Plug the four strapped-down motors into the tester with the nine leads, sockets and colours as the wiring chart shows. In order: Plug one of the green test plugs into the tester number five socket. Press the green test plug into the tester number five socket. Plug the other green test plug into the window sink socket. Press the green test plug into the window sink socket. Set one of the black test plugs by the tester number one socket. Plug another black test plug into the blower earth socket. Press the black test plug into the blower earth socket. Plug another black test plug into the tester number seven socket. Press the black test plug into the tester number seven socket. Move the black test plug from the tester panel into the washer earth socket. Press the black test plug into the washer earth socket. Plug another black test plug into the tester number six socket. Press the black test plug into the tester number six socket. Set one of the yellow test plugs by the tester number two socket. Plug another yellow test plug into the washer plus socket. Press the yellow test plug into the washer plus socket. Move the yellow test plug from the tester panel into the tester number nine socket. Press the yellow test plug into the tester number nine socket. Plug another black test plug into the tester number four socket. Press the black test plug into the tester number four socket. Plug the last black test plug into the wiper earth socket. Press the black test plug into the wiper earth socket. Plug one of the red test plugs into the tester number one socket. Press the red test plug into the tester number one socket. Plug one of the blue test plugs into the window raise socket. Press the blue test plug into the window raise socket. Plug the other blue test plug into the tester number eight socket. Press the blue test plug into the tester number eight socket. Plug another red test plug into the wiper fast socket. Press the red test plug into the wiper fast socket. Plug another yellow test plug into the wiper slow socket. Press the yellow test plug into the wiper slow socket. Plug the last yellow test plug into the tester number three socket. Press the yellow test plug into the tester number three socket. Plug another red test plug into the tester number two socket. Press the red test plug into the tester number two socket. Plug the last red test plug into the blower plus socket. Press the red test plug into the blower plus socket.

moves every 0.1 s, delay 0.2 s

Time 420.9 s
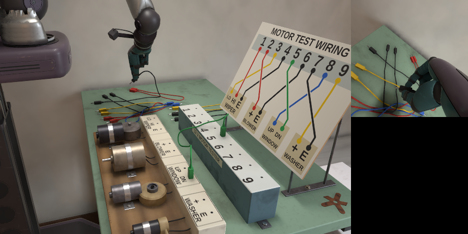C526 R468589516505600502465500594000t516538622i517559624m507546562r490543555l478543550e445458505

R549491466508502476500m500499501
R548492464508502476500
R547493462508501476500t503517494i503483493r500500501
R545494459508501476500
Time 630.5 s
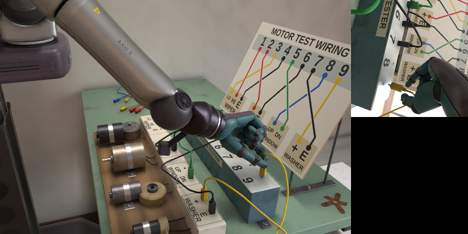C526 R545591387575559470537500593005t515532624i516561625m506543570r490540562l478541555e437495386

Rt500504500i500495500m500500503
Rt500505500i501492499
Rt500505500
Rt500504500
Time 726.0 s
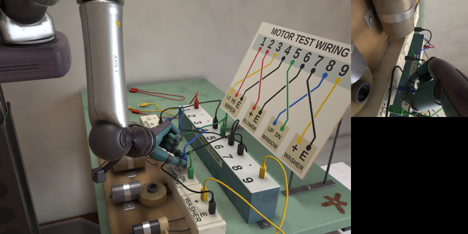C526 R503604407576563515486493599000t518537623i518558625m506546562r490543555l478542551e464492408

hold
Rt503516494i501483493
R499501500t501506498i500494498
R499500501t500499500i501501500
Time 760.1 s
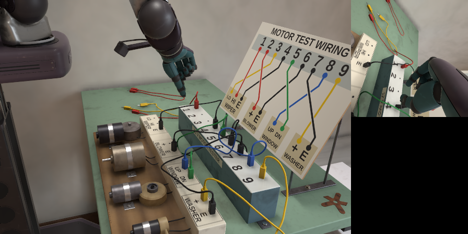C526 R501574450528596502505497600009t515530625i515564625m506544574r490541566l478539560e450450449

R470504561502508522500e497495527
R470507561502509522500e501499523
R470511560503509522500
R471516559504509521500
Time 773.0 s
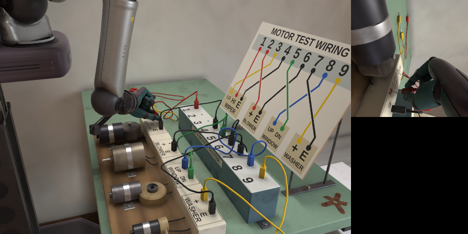C526 R483605466570564533470484594000t512538624i516558626m507545563r490543556l478541551e476488429

R500489503t505521492i504476490
R499488502t504514496i503483494
Rt503508498i501488496
R499495500i500489496
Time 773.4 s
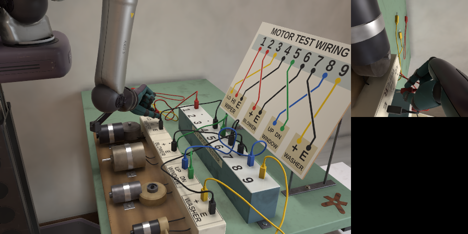C526 R484602467570564533470484594000t512537624i518558626m507545563r490543556l478541551e475485431

hold
Ri502490497
hold
hold
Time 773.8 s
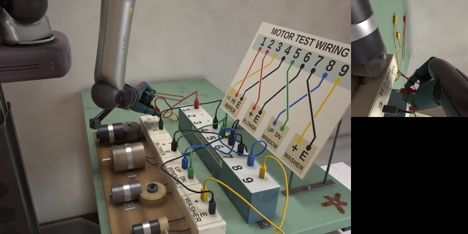C526 R484601467570564533470484594001t513536625i517557626m507545563r490543556l478541551e474484431

Rt502510497
R499499500499500502500m500500501
R499499500497500507500
R499499500495500512500
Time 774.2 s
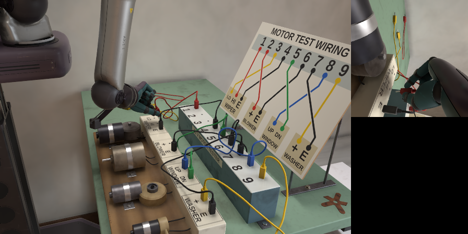C526 R484601467569564533470484594001t513536625i517558626m507545563r490543556l478541551e474483431

R500499501494500515500
R500499501494500516500
R501500500494500516500
R500501500495500513500
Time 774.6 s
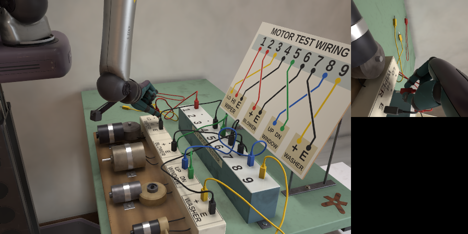C526 R484601467558576528472486595000t512536625i517558626m507545564r490543556l478541551e474477438

R500502500
R499504500
R499505500
R499505500t501509497
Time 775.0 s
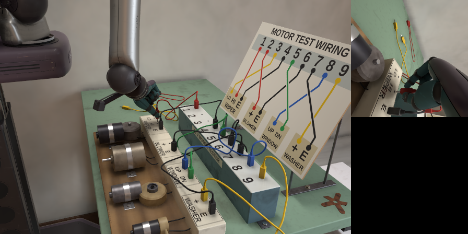C526 R483602467549583525474487596000t512536625i517558626m507545564r490543556l478541551e474475443

hold
hold
hold
Rt502510497i501489496
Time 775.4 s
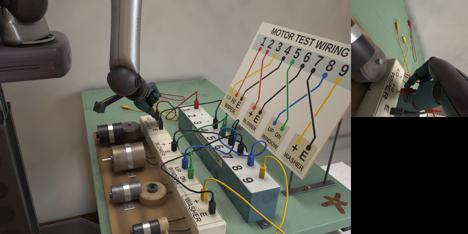C526 R483603467549583525474487596000t512536624i517558626m507545564r490543556l478541551e474476443

R499499499t502511497i501488496
R499500498m500500499
R499501498
R499502498
R499502499
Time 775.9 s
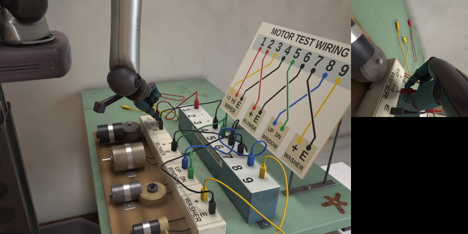C526 R483603467549583525474487596000t512536624i516558626m507545563r490543556l478541551e474476443

R499503499t502512496i502487495
Rt502515495i503485494
R499504500t502517494i503483493
R500504500t503519493i503481492
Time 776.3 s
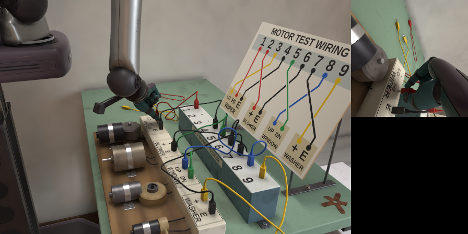C526 R483604466549583525474487596000t511536624i516557626m507545563r490543556l478541551e475477443

Rt504521492i503480492
Rt506523491i504478490
R500502499t508522492
Ri497480491
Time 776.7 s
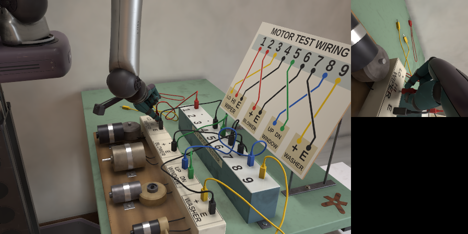C526 R483605467549583525474486596000t509538623i522556626m507545563r490543556l478541551e475478442

Rt509521492
hold
hold
Rt509520493i504480492m500500501
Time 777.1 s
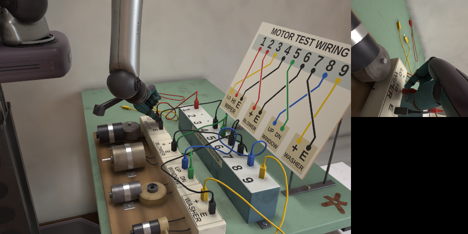C526 R483605466549584525474487596000t508537624i516557626m507545563r490543556l478541551e475478442

R499500500t508510497i502490496m500498503r500498504l500500501
R499499500t507499500i500501499m499499506r500496506l501498506
R499498500t506495501i498505500m499500506r500498505l501498505
R501493501t506495500i498505500m500500505r500500503
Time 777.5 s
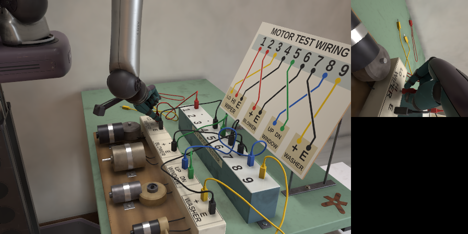C526 R483605466549583525474487596000t509536624i517557626m507544565r490542558l478541552e475478442

R503486502t504496500i499504500r500500502l500500502
R504483502t501498500i500501500m500500502r500500502
R504484502t499500500m500500502r500500502l500500502
R502489502r500500502
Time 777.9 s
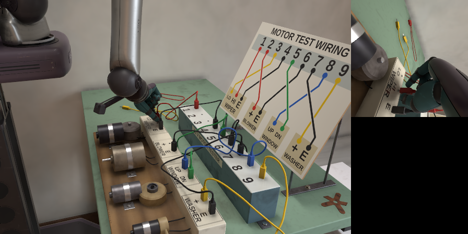C526 R484603467549583525474487596007t516531624i515562625m507544571r490540563l478539557e473474444

Rm500500502r500500502l500500502
Rm500500502
hold
Rl501500500
